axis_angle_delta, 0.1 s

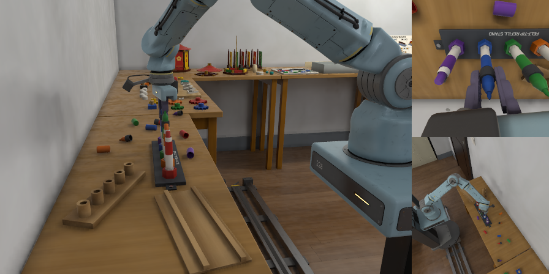R 554 -282 116, 0 0 -100, -22 98 0, 20. Base. Camera 589 703 361, -15 -94 -30, -99 16 0

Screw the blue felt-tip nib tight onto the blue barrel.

position: -0.5 0.1 -0.2; rotation: 0.02 0.00 -1.00 26.7; gripper: 0.0
base: 0.0 0.0 0.0
